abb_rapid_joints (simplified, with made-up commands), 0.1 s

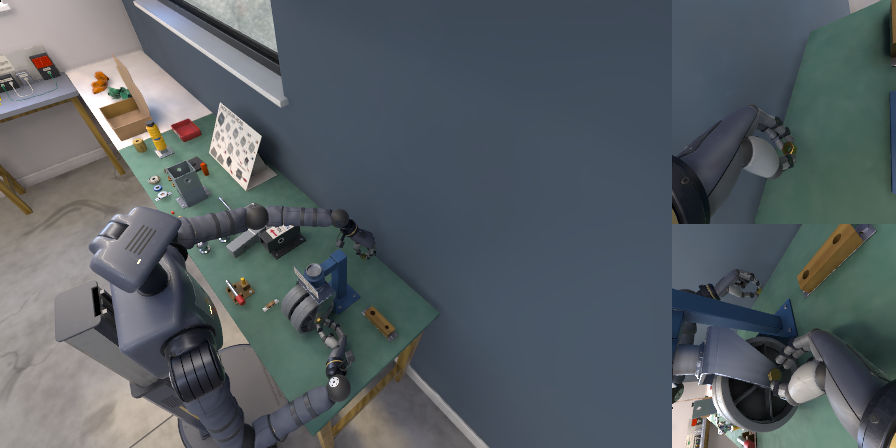R joints -6 18 10 107 87 -77 45, 425 -151 79, -17 98 0, 84 15 -52, 26, tips 15 27 125, 24 68 126, 7 67 126, -10 40 66, -22 39 59. L joints 69 10 -69 44 71 -50 -12, 724 46 45, 0 0 -100, -77 64 0, 12, tips 15 -31 124, 24 -60 126, 6 -57 125, -10 -42 56, -22 -41 51. Torso joints 681. Base. Camera 235 -603 1178, 32 57 -76, 86 -50 -2
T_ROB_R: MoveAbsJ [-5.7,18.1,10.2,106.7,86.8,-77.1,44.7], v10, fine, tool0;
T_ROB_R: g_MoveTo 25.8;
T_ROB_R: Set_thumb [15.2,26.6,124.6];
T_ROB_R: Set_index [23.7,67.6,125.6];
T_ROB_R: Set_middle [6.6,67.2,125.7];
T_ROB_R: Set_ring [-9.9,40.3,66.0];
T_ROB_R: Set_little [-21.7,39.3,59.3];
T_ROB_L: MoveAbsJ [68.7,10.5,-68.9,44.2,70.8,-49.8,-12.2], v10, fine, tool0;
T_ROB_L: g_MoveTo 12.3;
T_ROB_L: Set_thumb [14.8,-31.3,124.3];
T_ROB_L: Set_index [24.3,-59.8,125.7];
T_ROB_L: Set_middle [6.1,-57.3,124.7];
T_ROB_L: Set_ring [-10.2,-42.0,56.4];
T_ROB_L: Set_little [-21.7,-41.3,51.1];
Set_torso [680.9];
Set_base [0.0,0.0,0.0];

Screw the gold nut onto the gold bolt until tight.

T_ROB_R: MoveAbsJ [-6.0,17.4,9.9,104.5,86.7,-76.8,42.0], v100, fine, tool0;
T_ROB_R: g_MoveTo 26.1;
T_ROB_R: Set_thumb [15.3,26.4,124.8];
T_ROB_R: Set_index [23.2,67.4,125.5];
T_ROB_R: Set_middle [6.7,67.1,125.7];
T_ROB_R: Set_ring [-9.9,40.7,65.3];
T_ROB_R: Set_little [-21.5,39.2,59.1];
T_ROB_L: MoveAbsJ [68.3,10.4,-68.7,43.9,70.7,-49.6,-12.5], v80, fine, tool0;
T_ROB_L: g_MoveTo 0.5;
T_ROB_L: Set_thumb [16.8,-45.9,120.0];
T_ROB_L: Set_index [22.2,-50.0,122.5];
T_ROB_L: Set_middle [5.9,-52.2,122.5];
T_ROB_L: Set_ring [-10.1,-43.5,55.7];
T_ROB_L: Set_little [-21.3,-41.3,51.0];
Set_torso [694.9];
